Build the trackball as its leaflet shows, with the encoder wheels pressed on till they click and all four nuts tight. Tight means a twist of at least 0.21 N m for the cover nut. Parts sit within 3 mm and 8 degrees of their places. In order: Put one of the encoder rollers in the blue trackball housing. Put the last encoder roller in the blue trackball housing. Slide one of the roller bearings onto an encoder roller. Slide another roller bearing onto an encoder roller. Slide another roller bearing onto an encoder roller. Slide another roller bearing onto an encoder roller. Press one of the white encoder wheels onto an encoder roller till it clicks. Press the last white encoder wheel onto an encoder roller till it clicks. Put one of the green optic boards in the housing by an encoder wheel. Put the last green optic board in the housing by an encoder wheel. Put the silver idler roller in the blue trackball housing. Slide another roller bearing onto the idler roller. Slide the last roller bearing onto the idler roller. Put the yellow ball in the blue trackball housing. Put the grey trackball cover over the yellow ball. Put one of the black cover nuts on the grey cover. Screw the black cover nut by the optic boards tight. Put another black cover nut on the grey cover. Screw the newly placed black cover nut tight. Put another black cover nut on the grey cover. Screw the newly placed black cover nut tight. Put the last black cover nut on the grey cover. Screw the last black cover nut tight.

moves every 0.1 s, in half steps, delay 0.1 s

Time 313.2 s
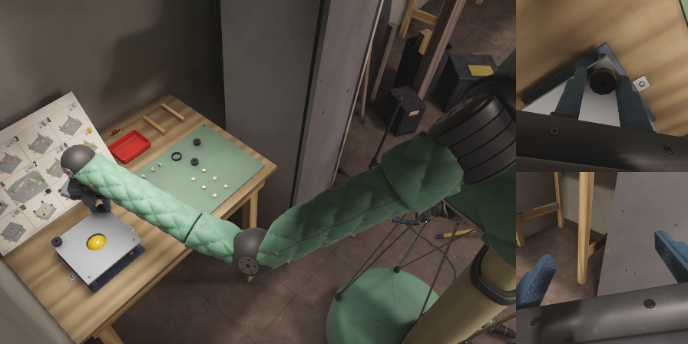C551 R635821474402514517511466593110e780731436 L393762424499600500600501504033e507728374

hold
hold
hold
L502496502500510502500
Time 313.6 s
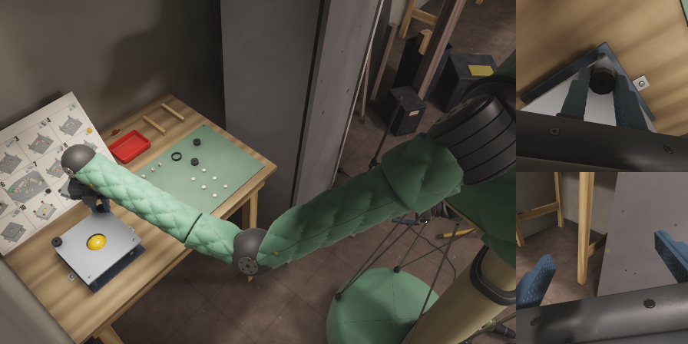C551 R635821474402514517511466593110e780731436 L393762424500600499600500504027e507728374

L502496502500548500500
L502496502500588500500
L502496500500608500500
L502496500500612500500
